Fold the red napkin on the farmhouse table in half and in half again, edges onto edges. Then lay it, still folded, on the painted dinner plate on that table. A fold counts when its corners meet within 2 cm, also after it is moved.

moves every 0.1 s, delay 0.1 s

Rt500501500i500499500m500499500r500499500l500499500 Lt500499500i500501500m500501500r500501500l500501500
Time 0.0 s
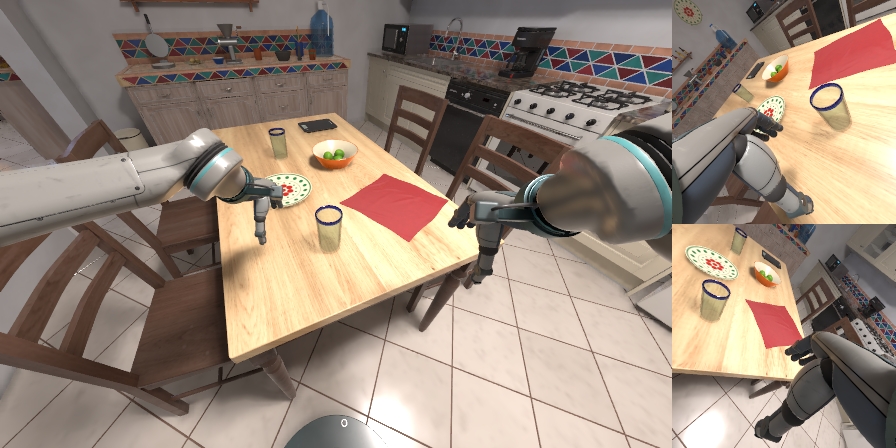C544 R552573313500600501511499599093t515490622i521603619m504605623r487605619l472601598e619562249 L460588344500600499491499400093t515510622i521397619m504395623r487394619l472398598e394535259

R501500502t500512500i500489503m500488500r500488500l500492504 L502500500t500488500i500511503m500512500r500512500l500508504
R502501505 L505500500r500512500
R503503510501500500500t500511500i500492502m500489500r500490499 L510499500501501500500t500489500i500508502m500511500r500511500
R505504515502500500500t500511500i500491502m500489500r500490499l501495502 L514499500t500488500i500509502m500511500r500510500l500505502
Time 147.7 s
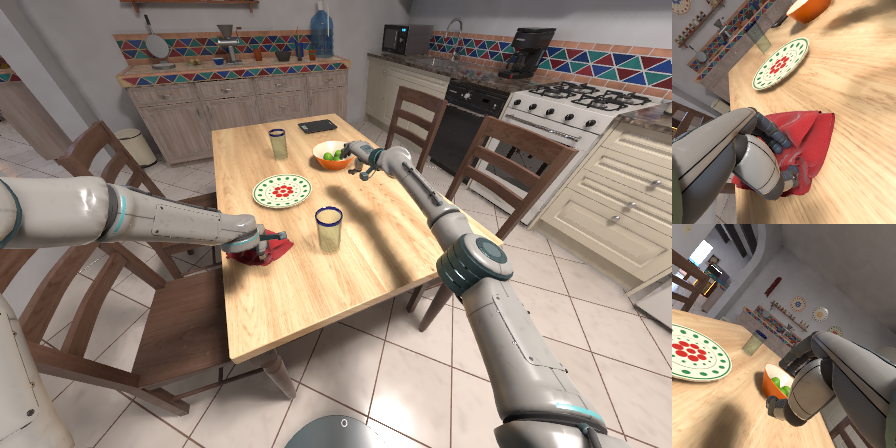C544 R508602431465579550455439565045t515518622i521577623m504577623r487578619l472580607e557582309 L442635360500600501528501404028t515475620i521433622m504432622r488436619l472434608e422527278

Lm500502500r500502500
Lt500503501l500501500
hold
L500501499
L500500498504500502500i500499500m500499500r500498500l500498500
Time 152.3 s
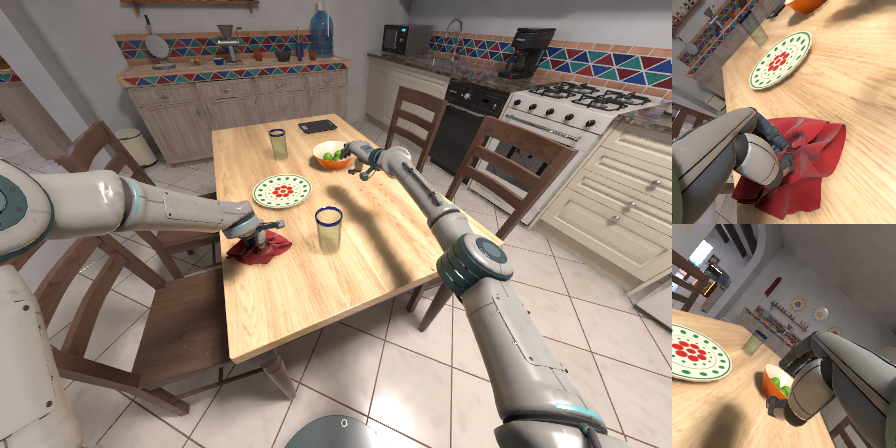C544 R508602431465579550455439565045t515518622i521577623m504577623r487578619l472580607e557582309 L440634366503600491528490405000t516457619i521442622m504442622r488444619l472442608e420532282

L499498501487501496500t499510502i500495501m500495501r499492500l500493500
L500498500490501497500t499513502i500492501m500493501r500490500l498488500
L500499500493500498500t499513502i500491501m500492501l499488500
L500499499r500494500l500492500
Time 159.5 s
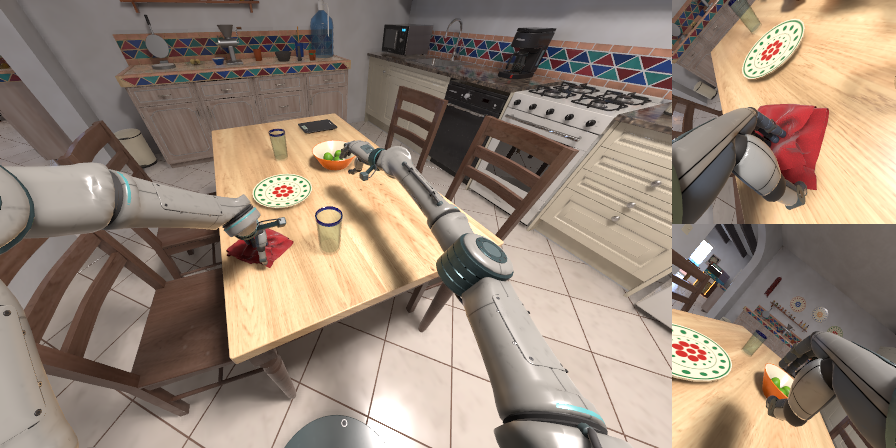C544 R508602431465579550455439565045t515518622i521577623m504577623r487578619l472580607e557582309 L443633358505599484531483406070t515494622i521411623m504409623r487410620l472410604e425527278

L500502503498497499500t500499500m500505500r500501500l500501500
L500502503498497499500t499503500i500499500m500505500r500503500l500503501
L500502503498496499500t499500500m500505500l500503501
L499502503498496499500t500497500i500505500m500505500r500504500
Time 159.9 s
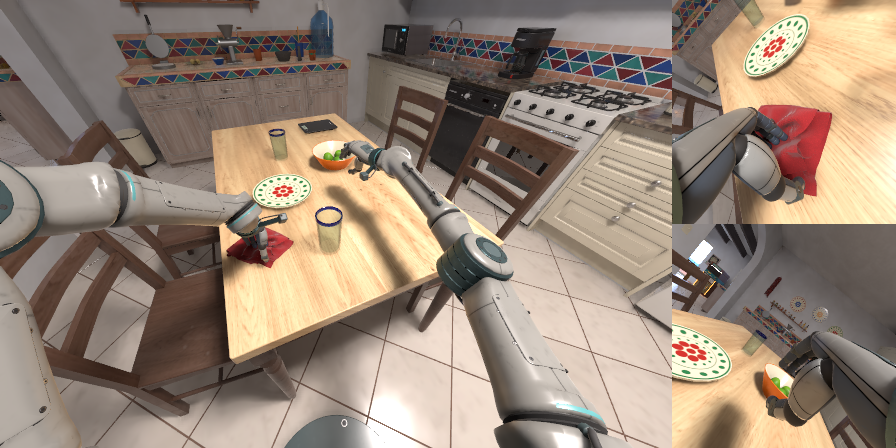C544 R508602431465579550455439565045t515518622i521577623m504577623r487578619l472580607e557582309 L443633360507598482536480409059t515489622i521417623m504414622r487416620l472415605e425528280

L499502504497497499500t500496500m500505501r500503500l500504501
L499502504497497499500m500505501r500505500e502503505
L499502503497496499500t500497500i500503500m500504500l500504501
L500502503497496499500t500498500i500505500m500505500r500505500l500504501
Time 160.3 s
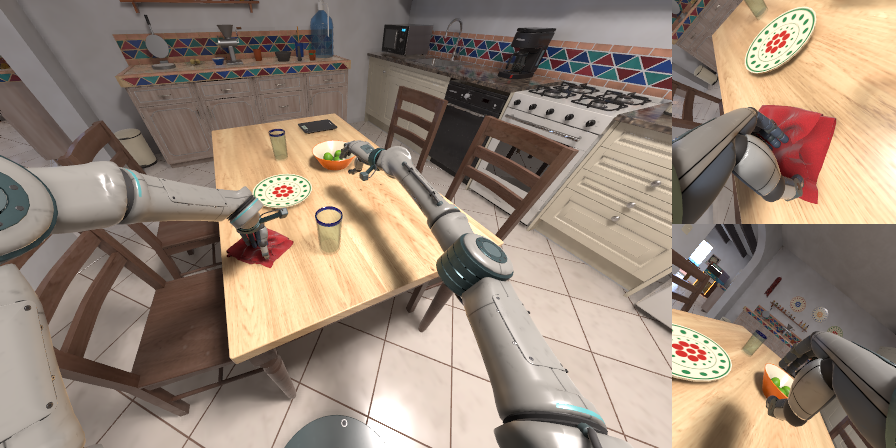C544 R508602431465579550455439565045t515518622i521577623m504577623r487578619l472580607e557582309 L443633362510597479540477411050t515485622i521422623m504421623r488421620l472419607e426530282

L499502503497497499500t500497500m500505500r500504500l500504501
L499502503497497498500t500492500i500505500r500506500l500505501
L498502503497496498500t500502500m500504500l501505501
L498502504496496498500t500495499i500503500m500501500r500505500l501506500
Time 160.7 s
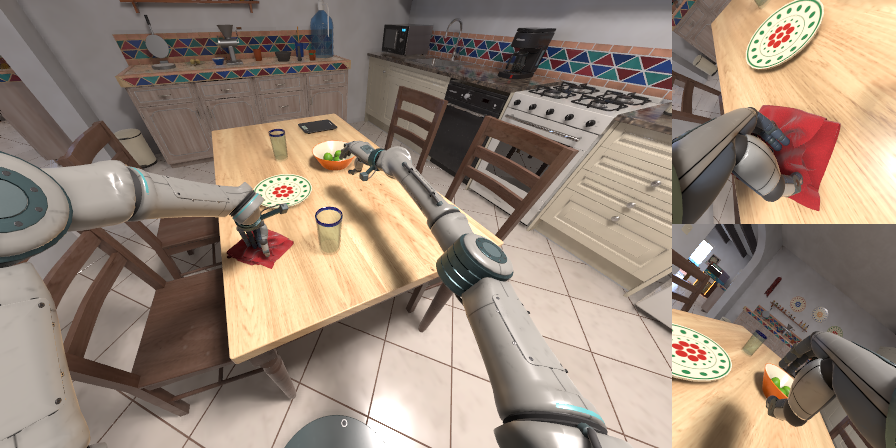C544 R508602431465579550455439565045t515518622i521577623m504577623r487578619l472580607e557582309 L443633363513596476544473415038t515480622i521428623m504426622r488427620l472424608e425532284

L499501504496497498500t501483495i500510498m500505499r500505500l500506500
L498501503496497498500t500496500i500499500m500501501r500499500l500499500
L498501503497497498500t500499500i500500501r500501500l500501500
Lt500494499i500504500m500502500r500504500l500504500
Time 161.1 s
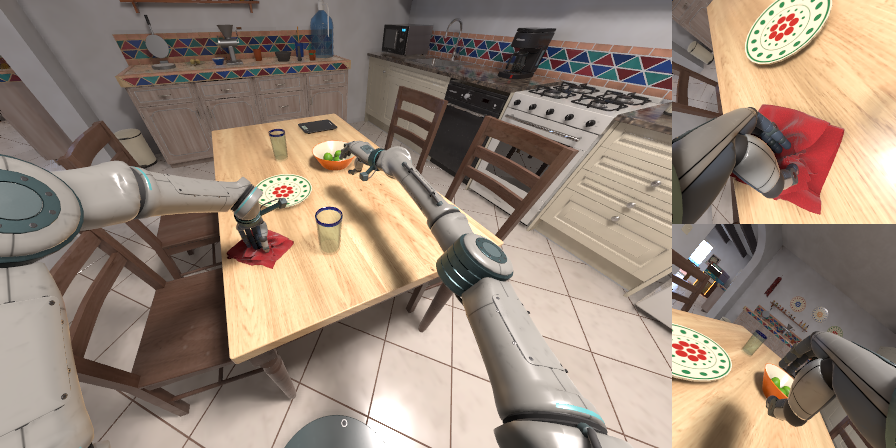C544 R508602431465579550455439565045t515518622i521577623m504577623r487578619l472580607e557582309 L442633364517594471548467419026t516472620i521433622m504431622r488430620l472428608e424535286

L500502500503500502500t502483495i500511498m500504499r500506500l500507500
L501503499506500504500t501488497i500508498r500506500l500506500
L502503498508500505500t500498500i500503499m500502500r500504500l500504500
L502502498509500505500t499505503i500498501r500504500l500503500
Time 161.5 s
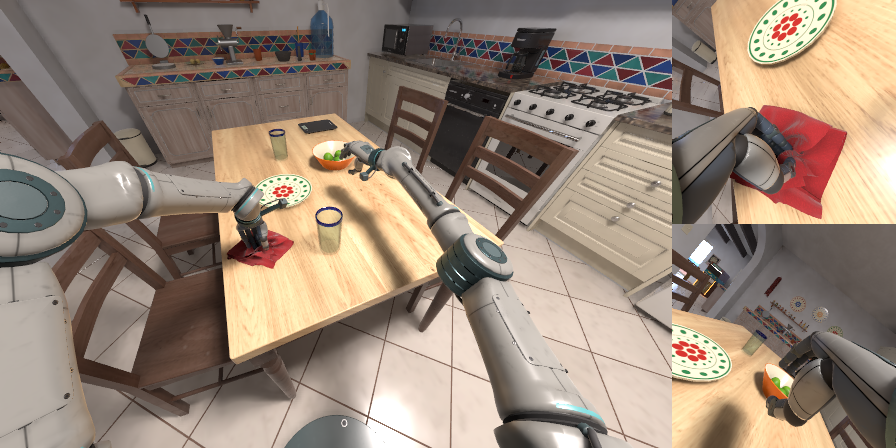C544 R508602431465579550455439565045t515518622i521577623m504577623r487578619l472580607e557582309 L442634364514596477550473418008t517461618i521441621m504435621r488437620l472435608e427532285

L501503497508500505500t499507503i500497501m500499501l500502500
L501503498508500505500l500502500
L501504498508500505500m500500501r500502500l500502500
L501504498508500504500t500502501e532492497
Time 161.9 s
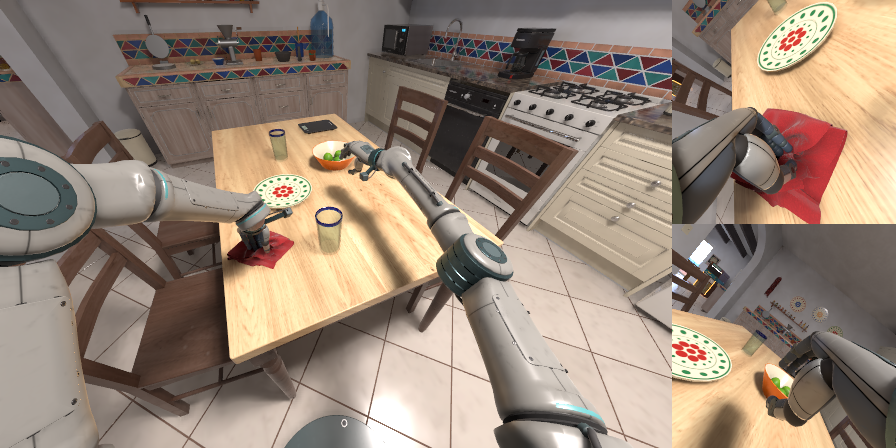C544 R508602431465579550455439565045t515518622i521577623m504577623r487578619l472580607e557583309 L442635364506599490551488415015t516468621i521440622m504436621r488440620l472438608e436527283

L501504498505500503500t500503501i500496501m500497502r500498500l500498500e525496498
L501504499502500502500t500506501i500492501m500494501r500492500l500492500
L500504499501501500500t500511501i500487501m500490501r500490499l499487500
L500504498500504500500t500508501i500491500m500492501r500492499l500490500
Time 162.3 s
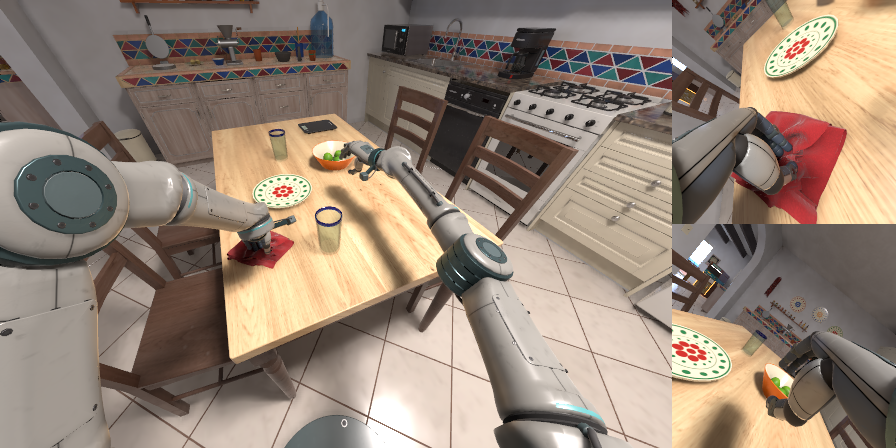C544 R508602431465579550455439565045t515518622i521577623m504577623r487578619l472580607e557582309 L442635364502600497551496414020t515470621i521436622m504435622r488436620l472434608e443526282

L500504498500506500500t500513501i500486500m500488501r500490500l501491499
L499504498500506500500l501495499
L499504497499506500500t499513500i501487500m500486501r500492500l500494499
L499504497499507500500t499512500i501489500m499487501r500494500l500495499
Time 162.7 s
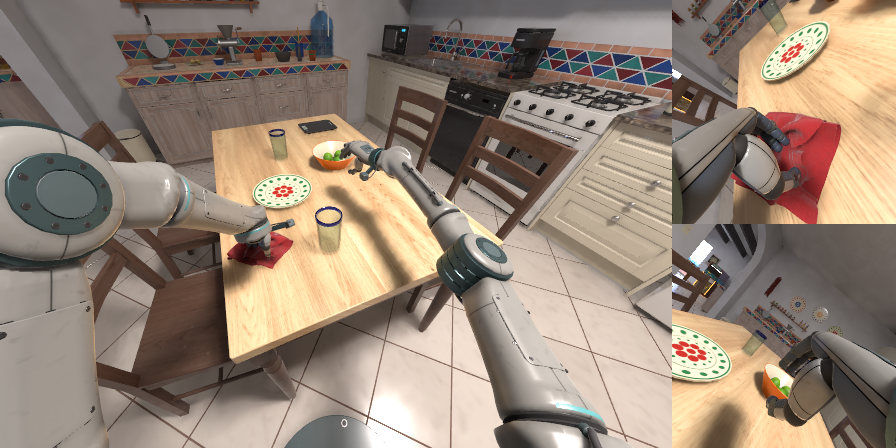C544 R508602431465579550455439565045t515518622i521577623m504577623r487578619l472580607e557582309 L442635363501600497544497410041t516481622i521423623m504426622r488425620l473423607e442525281

L498504498500507500500t499510500i501490500m499487502
L498504498500507500500t499510500i500492500m499487501r500496500l500496499
L499504497499507500500t499507500i500499500m500494501r500501500l500501500
L498505497499507500500t500494500i499509500m500501500r500504500l500504501
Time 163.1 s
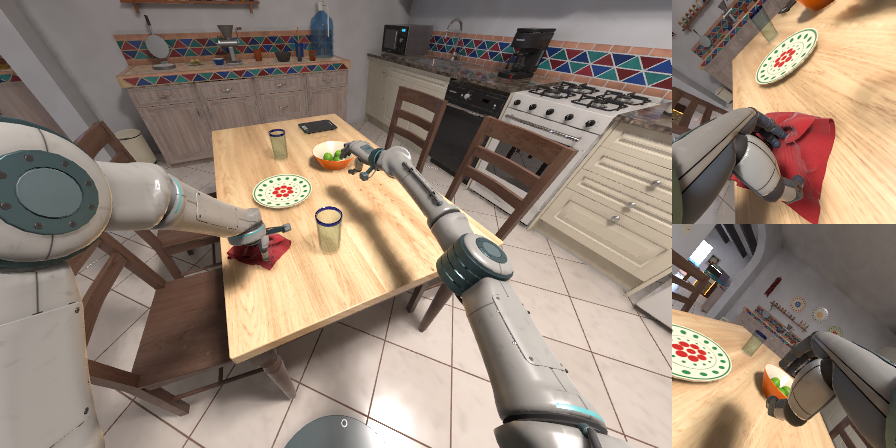C543 R508602431464579550455439565045t515518622i521577623m504577623r487578619l472580607e557582309 L442635362501600498535498406060t515490621i521412623m504418622r487419619l472417606e440524280

L498505498500507500500t501481498i499516500m500506500r500505500
L498504497500507500500t502470494i499520499m500510499
L498504497499507499500t502477495i500514499r500502500l500502500
L499504498499506499500t501493499i500507499r500504500l500504501
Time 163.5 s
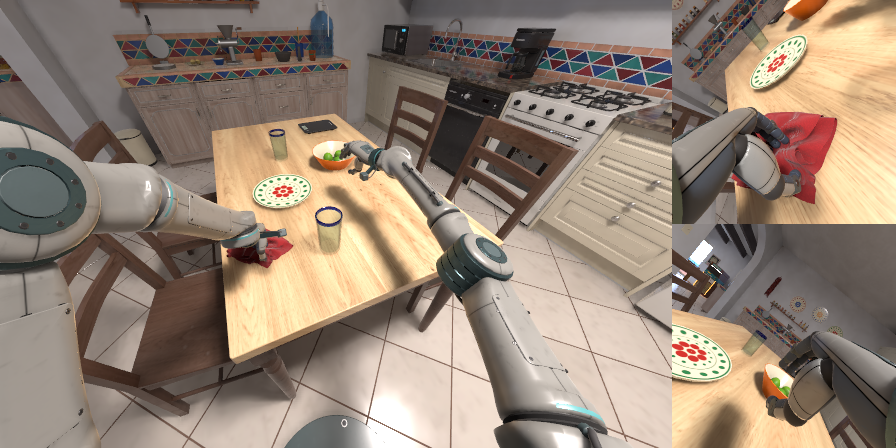C544 R508602431464579550455439565045t515518622i521577623m504577623r487578619l472580607e557582309 L441635361500600498525498403027t516469619i520429623m504424622r487424619l473422607e439523279

L499504498499505500500t499503502i500504500m500505501r500506500l500506501
L499504498499503500500t499507503i500502500m500504501r500509500l500508501e502500501
Lt499506502m500504501r500508500l500508500e503500501
L500504499m500503501r500506500l500506500
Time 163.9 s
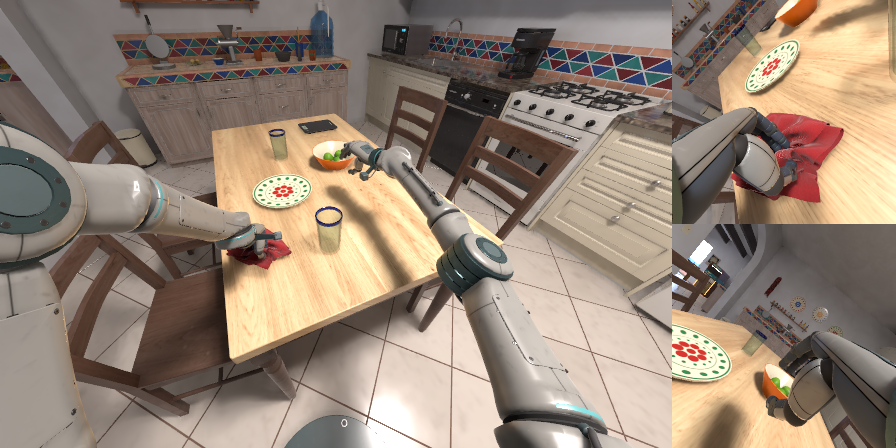C544 R508602431465579550455439565045t515518622i521577623m504577623r487578619l472580607e557582309 L441635360501600498519498402022t516469620i521434622m504430622r488432620l472429608e439523279

Lt500504501l500504500
Lt500504501i500499500r500502500
L500504499i500499501
L500501499t500504501i500496501m500498501r500497500l500497500
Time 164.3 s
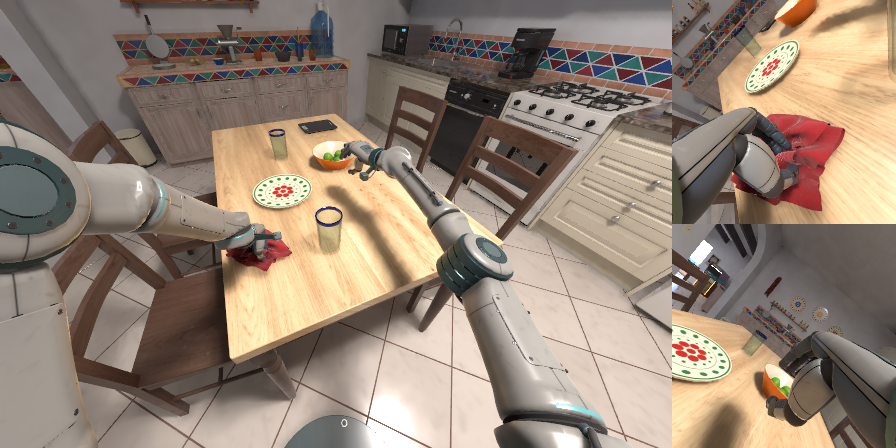C544 R508602431465579550455439565045t515518622i521577623m504577623r487578619l472580607e557582309 L441635360500600498519498402026t516473621i521434622m504432622r488436619l472435608e439523278

L500498499t500506501i500492501m500494501r500490500l500490500
L500492500t499508501i500490500m500491500r500490500l500488499
L500487501r500489500l500489499
L499484504501500500500
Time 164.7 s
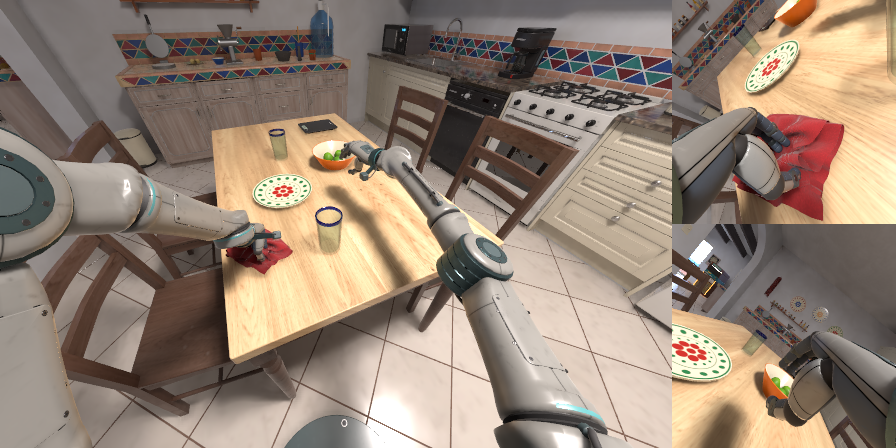C544 R508602430465579550455439565045t515518622i521577623m504577623r487578619l472580607e557582309 L441632360501600497519497402040t515480622i521425623m504425623r487427620l472425608e434522276

L498485508502500501500t500503500i500496500m500497500r500494500l500495499
L497486515504499501500t500508500i500492500m500492500r500491500l500492498
L495487520505499501500
L494488523505499501500
